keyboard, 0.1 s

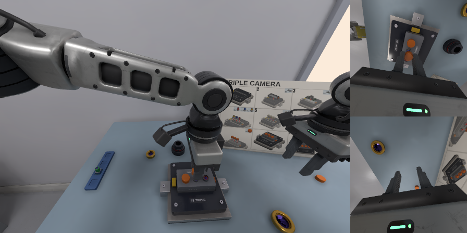R 333 274 209, 0 100 1, -5 -1 100, 42. L 55 275 189, 0 100 0, -7 0 100, 21. Base. Camera 385, 0 52 86, 100 0 0

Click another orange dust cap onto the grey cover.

L> f1 x21
